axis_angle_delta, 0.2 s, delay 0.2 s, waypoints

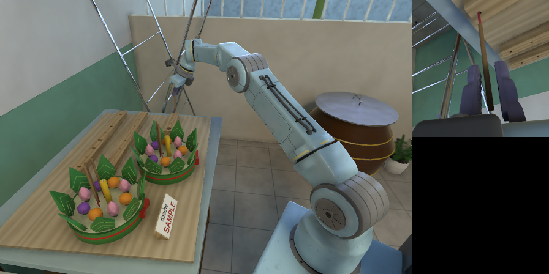R 762 -262 138, 38 19 -91, -22 97 11, 16. Base. Camera 121 448 547, 47 -68 -56, -82 -57 1

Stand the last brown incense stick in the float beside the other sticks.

position: 0.0 0.4 -0.6; rotation: -0.34 -0.81 0.48 0.1
base: 0.0 0.0 0.0
